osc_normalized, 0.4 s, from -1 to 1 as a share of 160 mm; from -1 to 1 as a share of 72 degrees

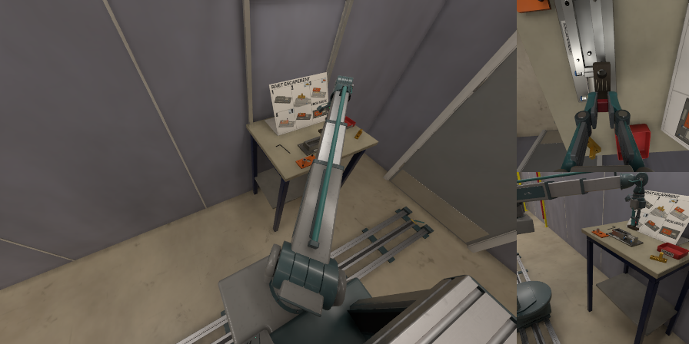R 614 -585 966, 0 0 -100, 100 -5 0, 13. Base. Camera 24 137 1558, 58 -27 -77, -43 -90 0

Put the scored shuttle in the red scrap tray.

[0.172, -0.657, 0.001, 0.002, 0.002, -0.059, 0.84, 0.000, 0.000, 0.000]
